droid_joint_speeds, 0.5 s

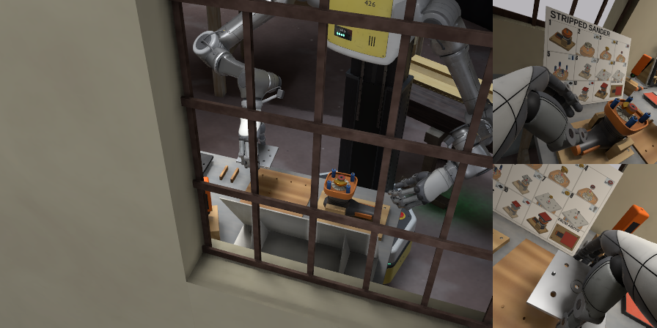R joints 39 45 -56 125 29 -72 64, 570 -86 136, -4 17 -98, 96 30 1, 95, tips 9 -6 133, 25 105 136, 6 105 135, -11 105 131. L joints -8 31 19 122 77 -69 28, 495 344 147, 7 -82 -57, -100 -8 0, 27, tips 15 -29 134, 24 -72 136, 6 -72 135, -11 -73 131. Torso joints 812. Base. Camera 1701 728 1358, -59 -45 -67, -58 81 -4

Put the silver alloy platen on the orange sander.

[0.30, -0.47, -0.14, -0.06, -0.09, -0.43, 0.30, 0.23, -0.002, 0.000, 0.000, 0.000, 0.000, 0.000, 0.000, 0.000, 0.000, 0.000, 0.000, 0.000, 0.00, 0.00, 0.00, 0.00, 0.00, 0.00, 0.00, 0.74, 0.000, 0.000, 0.000, 0.000, 0.000, 0.000, 0.000, 0.000, 0.000, 0.000, 0.000, 0.000, 0.001, 0.000, 0.000, 0.000]
